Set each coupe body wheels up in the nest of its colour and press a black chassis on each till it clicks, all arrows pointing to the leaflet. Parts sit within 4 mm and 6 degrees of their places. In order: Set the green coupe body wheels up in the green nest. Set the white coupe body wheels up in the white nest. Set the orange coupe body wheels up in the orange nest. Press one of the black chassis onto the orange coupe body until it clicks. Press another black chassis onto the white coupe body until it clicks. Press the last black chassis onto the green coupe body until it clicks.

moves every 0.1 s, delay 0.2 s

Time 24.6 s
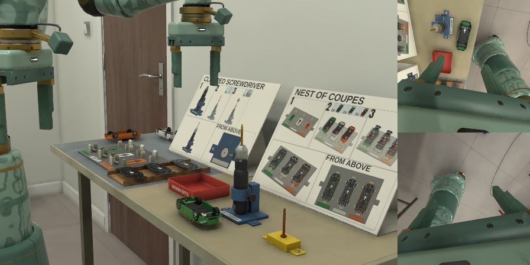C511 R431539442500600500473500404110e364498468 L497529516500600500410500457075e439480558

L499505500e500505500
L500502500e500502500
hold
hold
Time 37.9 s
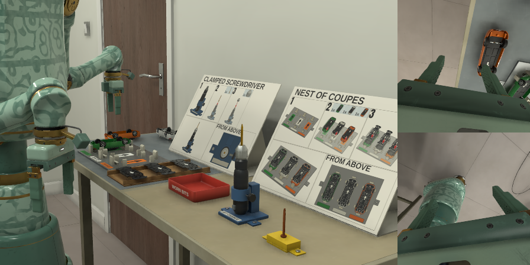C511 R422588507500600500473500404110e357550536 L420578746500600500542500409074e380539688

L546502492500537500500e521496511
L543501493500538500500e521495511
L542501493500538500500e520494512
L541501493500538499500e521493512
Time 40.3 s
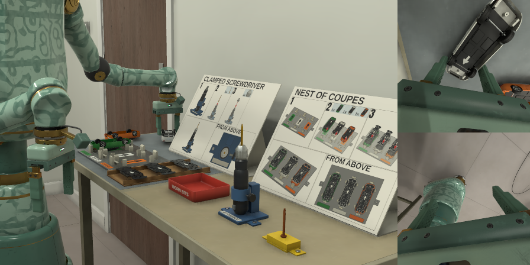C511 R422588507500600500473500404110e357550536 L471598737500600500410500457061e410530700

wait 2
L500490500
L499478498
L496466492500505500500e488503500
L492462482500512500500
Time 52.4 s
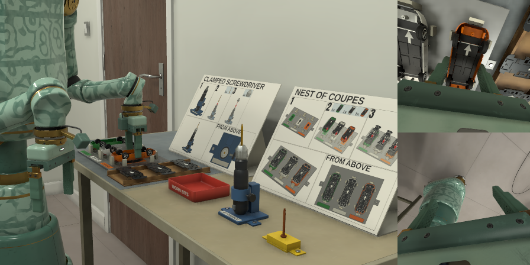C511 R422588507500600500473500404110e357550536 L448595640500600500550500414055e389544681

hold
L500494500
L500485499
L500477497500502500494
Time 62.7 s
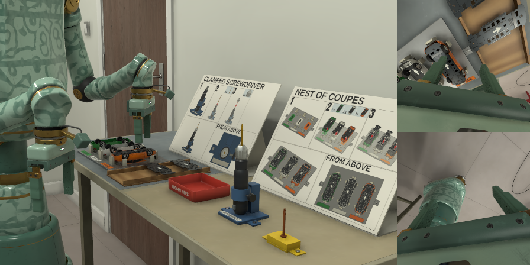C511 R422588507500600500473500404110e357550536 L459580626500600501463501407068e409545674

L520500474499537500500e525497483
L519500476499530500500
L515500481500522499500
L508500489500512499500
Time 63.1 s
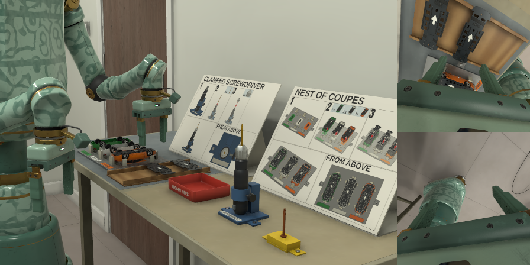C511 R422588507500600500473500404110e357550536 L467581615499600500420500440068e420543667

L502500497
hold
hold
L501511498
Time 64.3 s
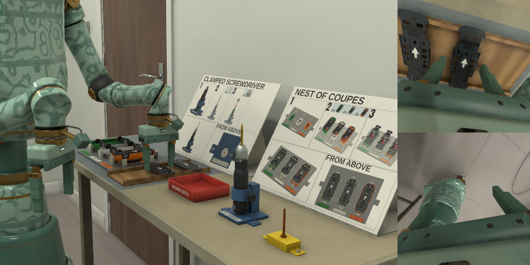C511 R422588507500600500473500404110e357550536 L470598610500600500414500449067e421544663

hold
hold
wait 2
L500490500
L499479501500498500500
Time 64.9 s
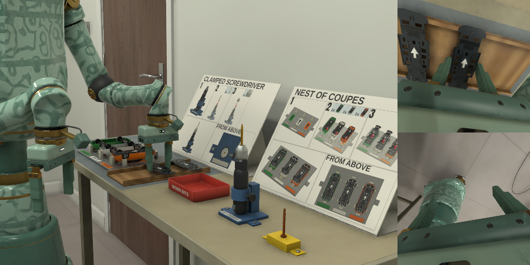C511 R422588507500600500473500404110e357550536 L470598610500600500414500449049e421544663

L496473506500487500500
L492473512500475500500e486505499
L489479516500467500500
L487488518501463500500
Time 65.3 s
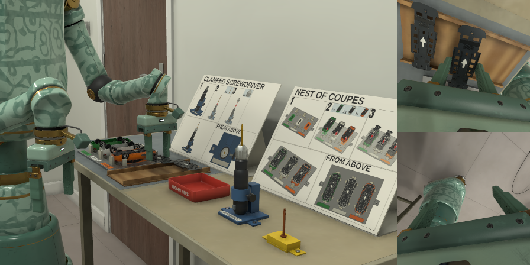C511 R422588507500600500473500404110e357550536 L468587612500600499426500433049e418545663

L486493520501462501500
L485496522500461501500
L484498523500462500500
L483500525500463500500
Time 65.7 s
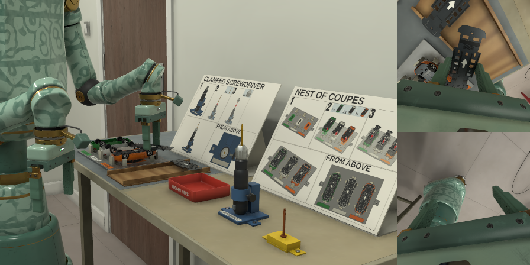C511 R422588507500600500473500404110e357550536 L463584620500600500467500405049e410547664

L481501527501462500500e466504499
L480501528501463500500e465502497
L482501525500471500500
L486501520500480500500
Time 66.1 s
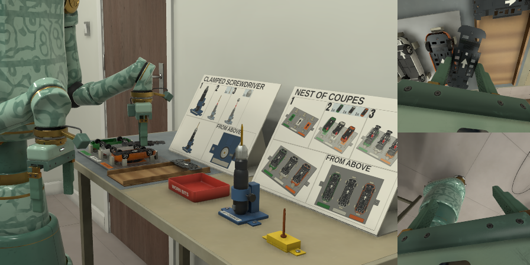C511 R422588507500600500473500404110e357550536 L456584632500600500525500403049e396549665

L493501512501490500500
hold
hold
L500499499500500500500
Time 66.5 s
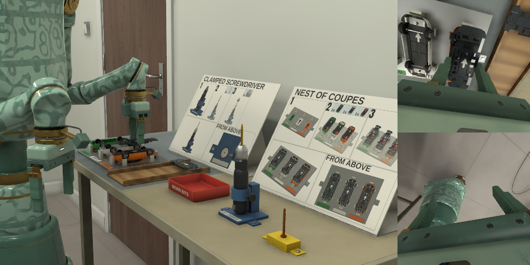C511 R422588507500600500473500404110e357550536 L451584639500600500549500413049e387548666

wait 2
L500500500
hold
L496500504
L491501512
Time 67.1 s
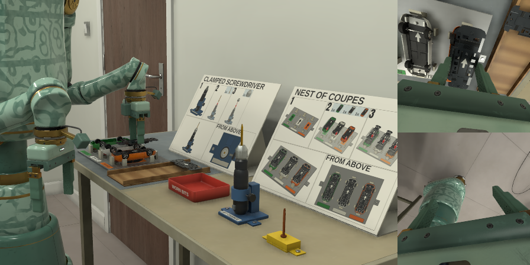C511 R422588507500600500473500404110e357550536 L451584639500600500549500413049e387548666

L482502525
L472502539499500501500
L469504542
L473508536500501500500
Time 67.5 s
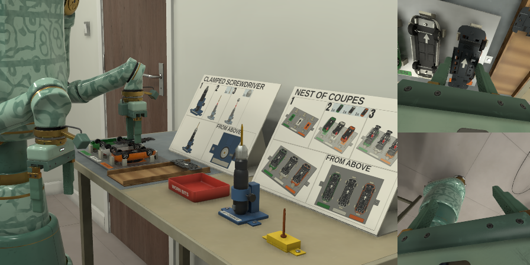C511 R422588507500600500473500404110e357550536 L447584645500600500549500413049e381546671

L482511524
L492512511
L498511503
L500510500
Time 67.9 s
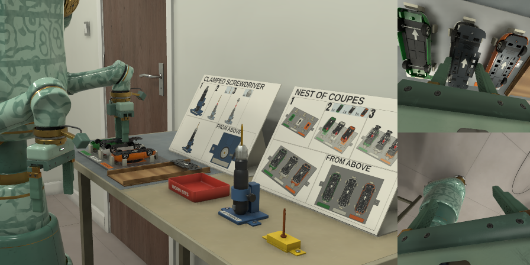C511 R422588507500600500473500404110e357550536 L436588660500600499548499412049e368538684

L500507500
L500503500
hold
hold
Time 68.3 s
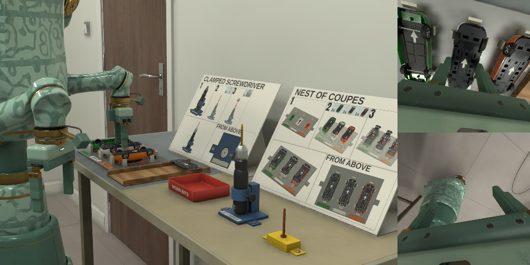C511 R422588507500600500473500404110e357550536 L435592661500600499548500412049e367538684

L500502500500500500510
hold
hold
hold
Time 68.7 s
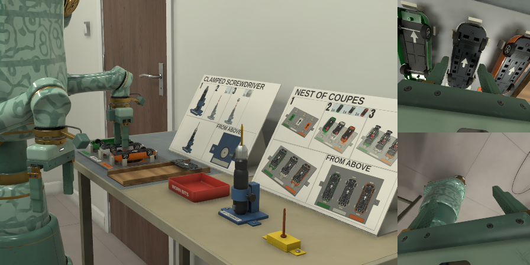C511 R422588507500600500473500404110e357550536 L435592661500600500548500412059e367538684

L500498499
L500493499
L500488500500500500461
L500491501
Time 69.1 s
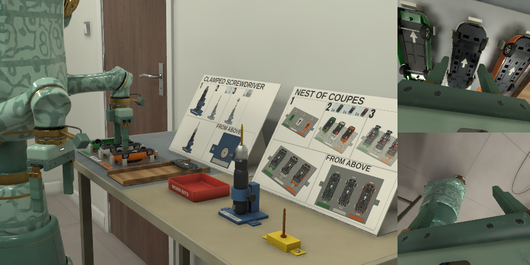C511 R422588507500600500473500404110e357550536 L435591661500600499548500412059e367538684

L500497500
hold
hold
L500505500
L500510500
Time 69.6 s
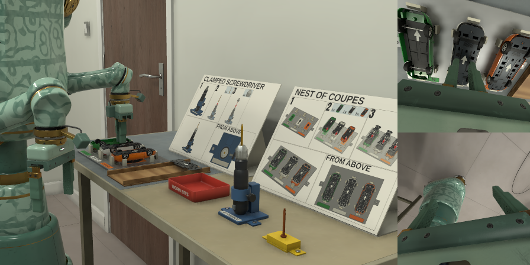C511 R422588507500600500473500404110e357550536 L435589661500600500548500412020e367538684

L500510500
L500508500
L500510500
L500512500
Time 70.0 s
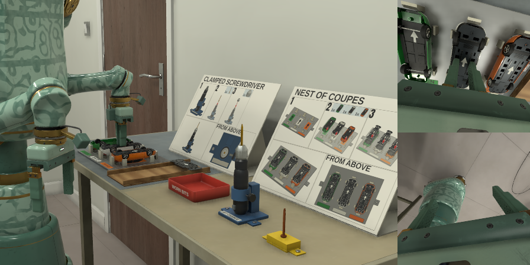C511 R422588507500600500473500404110e357550536 L435591661500600500548500412020e367538684

L500513500
hold
hold
L500503500
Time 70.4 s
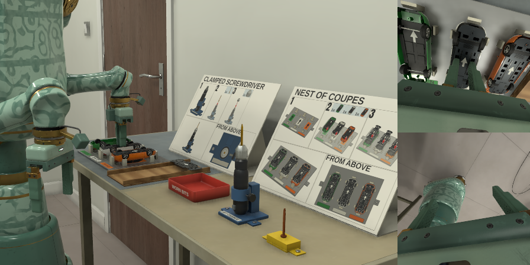C511 R421588507500600500473500404110e357550535 L435592661500600500548500412020e367538684

L501493500500501501540
L507479495500506500540
L515470489500514500528
L525476482500524500500
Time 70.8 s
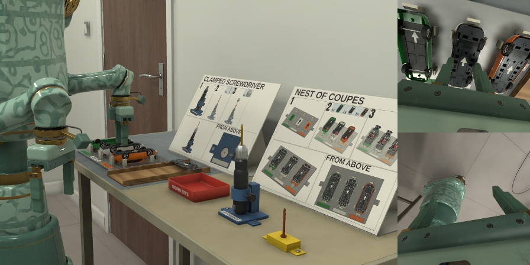C511 R422588507500600500473500404110e357550536 L436589660499600500547500412056e367538684

L535486477500531500500e550509503
L539493474500535500500e554508497
L539497473500536500500e552506492
L539499473499535500500e549504487
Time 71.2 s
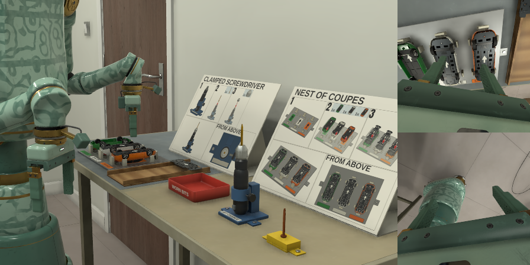C511 R422588507500600500473500404110e357550536 L451580650500600500501500400068e390542685

L540500473499535500500e545502483
L541500472499536500500e544500479
L542501471500535500500e543497477
L543501469499534499500e542495474
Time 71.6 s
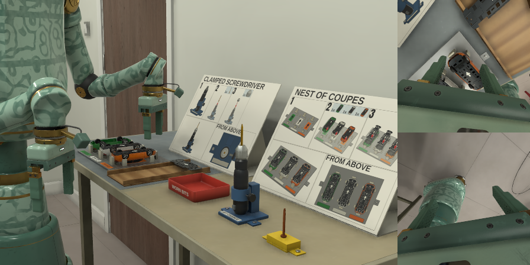C511 R422588507500600500473500404110e357550536 L468580638499600500449500414068e411543677

L543500469499530499500e539492472
L533500477499521499500
L521500485499513499500
L509501492
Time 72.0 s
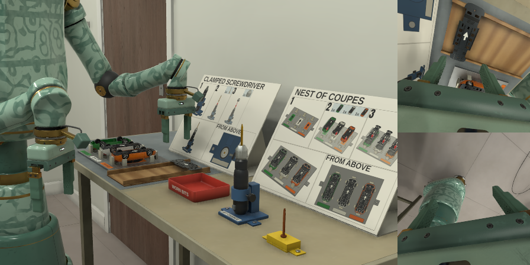C511 R422588507500600500473500404110e357550536 L485581626499600500418500442068e425541668

L502500497
hold
L500500500500500500500
hold
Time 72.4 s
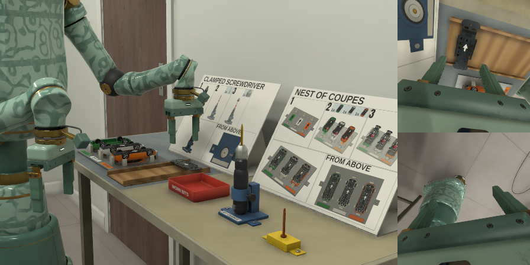C511 R422588507500600500473500404110e357550536 L488581623500600500414500449068e430539664

hold
L500511498
L501523496
L502533495
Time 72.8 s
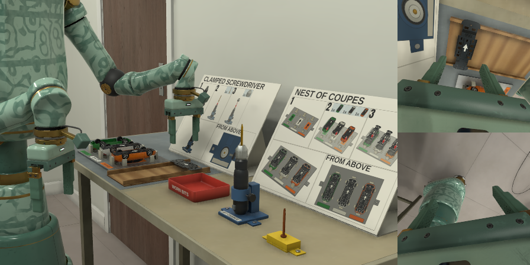C511 R422588507500600500473500404110e357550536 L489581623500600500414500449068e430539664

L502536495500501499500
L501527497
L500516499
L500507500
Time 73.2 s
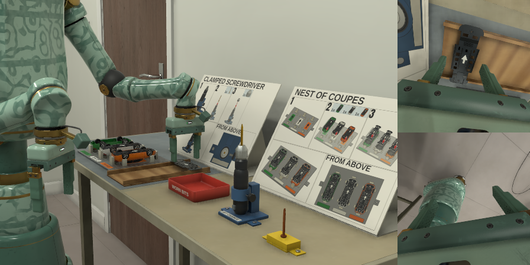C511 R422588507500600500473500404110e357550536 L489597621500600500414500449068e430540662

L500502500500500500476
hold
hold
hold
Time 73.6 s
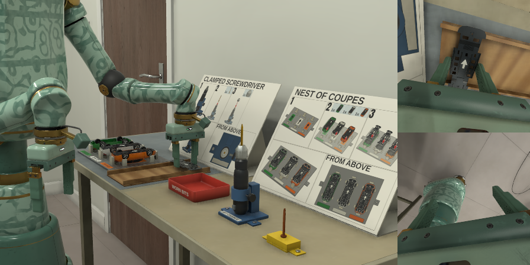C511 R422588507500600500473500404110e357550536 L490599621500600500414500449049e430540661

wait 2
L499490500
L498481501500498500500
L492472506500491500500
L485468511500482500500
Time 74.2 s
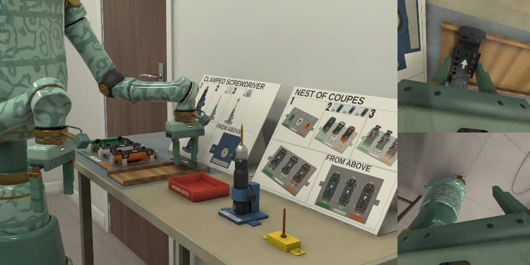C511 R422588507500600500473500404110e357550536 L489595621500600500414500448049e429540662

L475475518500474500500
L468485524500468501500
L463493528500465501500e461512511
L461499529500464501500
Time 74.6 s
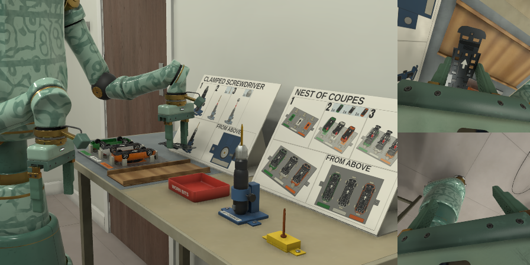C511 R422588507500600500473500404110e357550536 L479584629501600500439500421049e419543667

L461501529500464501500
L461501529500464501500
L459502530501464501500e451501507
L458502531501465501500e448499505
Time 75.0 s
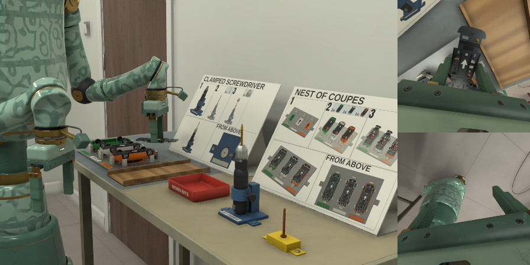C511 R422588507500600500473500404110e357550536 L463583642500600499489499401049e400546673

L457502532500467500500e447495506
L458502531500470500500e448491505
L467501524501478501500
L479501515501488501500
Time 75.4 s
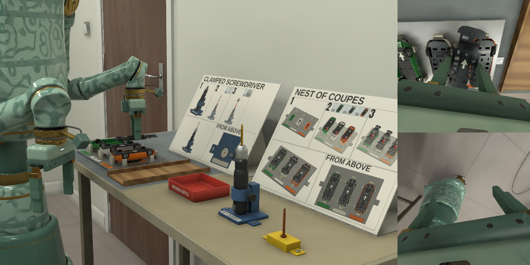C511 R422588507500600500473500404110e357550536 L445584656501600499538499408049e376544676

L490501507500495500500
hold
hold
L500500500
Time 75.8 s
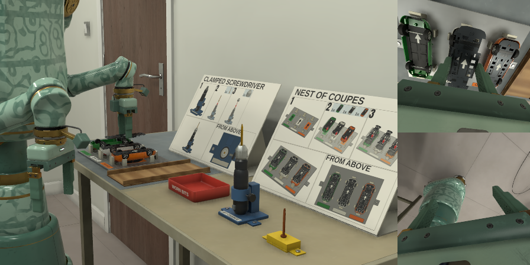C511 R422588507500600500473500404110e357550536 L439584660500600500549500413049e369542677

L499500501
L494500507
L488501516500499500500
L478502529
L470504539500499501500
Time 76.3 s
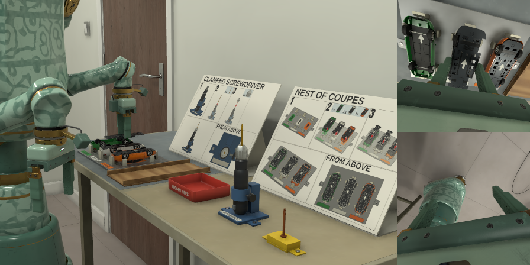C511 R422588507500600500473500404110e357550536 L437584662500600500549500413049e368541678

L470506539
L475508533501499500500
L486510519
L495512506e495500493
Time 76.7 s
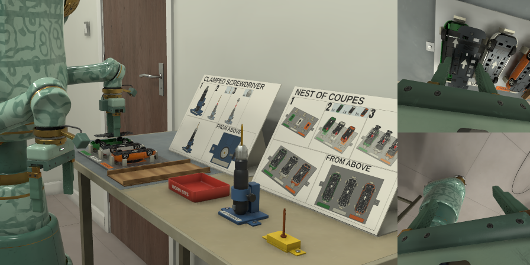C511 R422588507500600500473500404110e357550536 L424587680500600500550500414049e352530685

L499511501
L500509500
L500505500
hold
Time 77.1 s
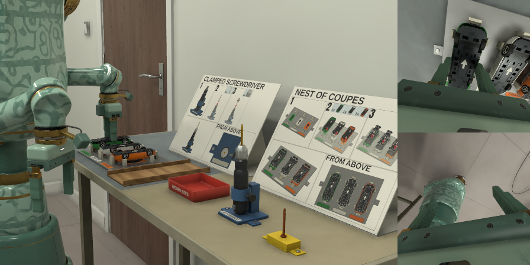C511 R422588507500600500473500404110e357550536 L423591682500600500551500414049e351530683

hold
L500502499500500500510
hold
hold
hold
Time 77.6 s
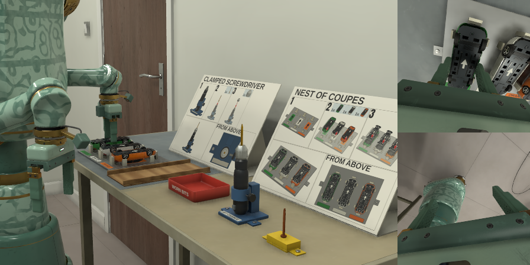C511 R422588507500600500473500404110e357550536 L423592682500600500551500414053e351530683

L499500501
L499494501
L500489500500500501461
L500491500
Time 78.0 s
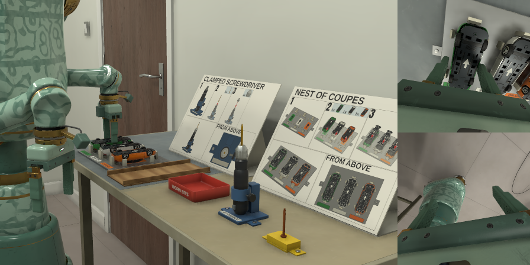C511 R422588507500600500473500404110e357550536 L423592682500600500551500414059e351530683

hold
hold
L500501500
L500505500
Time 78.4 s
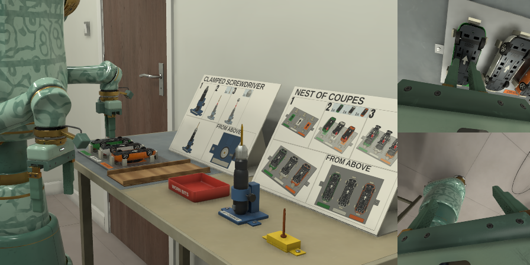C511 R422588507500600500473500404110e357550536 L423589682499600500551500414020e351529684

L500509500
L500510500
L500509500
L500510500
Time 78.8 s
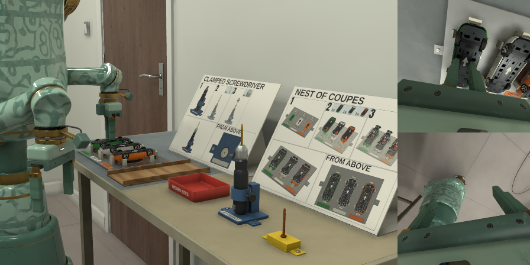C511 R422588507500600500473500404110e357550536 L423591682499600500551500414020e351530683

L500512500500500500500
L500512500
hold
hold
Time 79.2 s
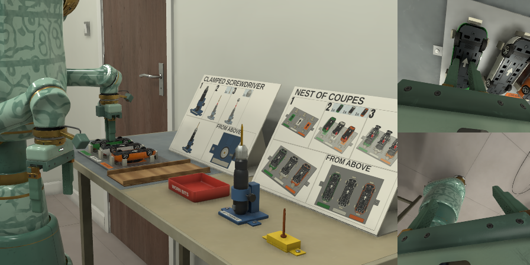C511 R422588506500600500473500404110e357550536 L423592682500600500551500414020e351530683

L500505500
L500496500500500501540
L500481500500500500540
L500467500500500499536
L499470500500500500500e500494509
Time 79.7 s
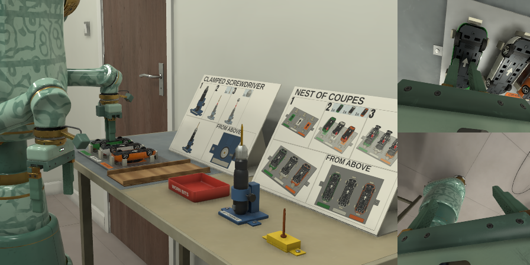C511 R422588507500600500473500404110e357550536 L423590682499600500551500414050e351529685

L500480500
L501491500
L500497500
hold
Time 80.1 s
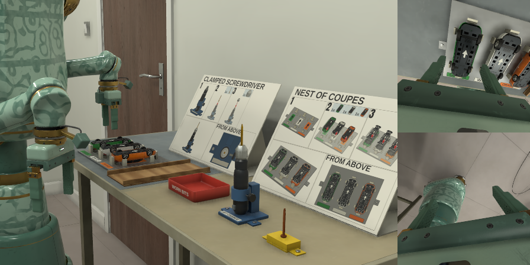C511 R422588507500600500473500404110e357550536 L423579682500600500551500414070e351527687

hold
hold
hold
hold
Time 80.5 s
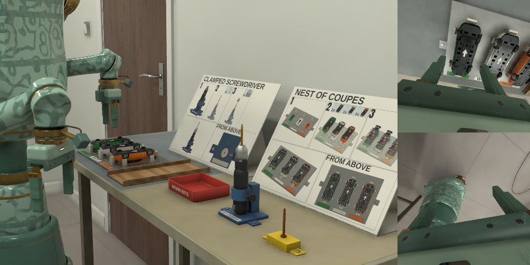C511 R422588507500600500473500404110e357550536 L423579682500600500551500414070e351527688

hold
hold
hold
hold
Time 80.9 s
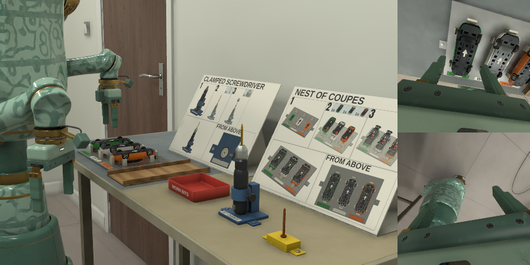C511 R422588507500600500473500404110e357550536 L423579682500600500551500414070e351527688

hold
hold
hold
hold
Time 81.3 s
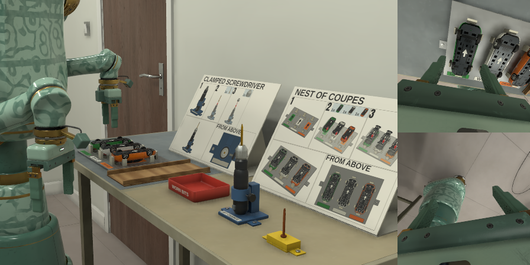C511 R422588507500600500473500404110e357550536 L423579682500600500551500414070e351527688

done
